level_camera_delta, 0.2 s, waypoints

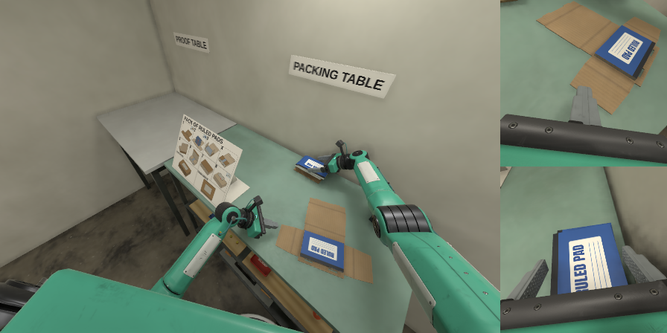R 340 630 673, -63 57 52, 65 2 76, 110. L 94 644 339, 81 57 11, 14 0 -99, 0. Base. Camera 1592, 0 69 72, 100 0 0

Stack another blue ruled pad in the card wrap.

R500508500500500500500 L501500499500500500500
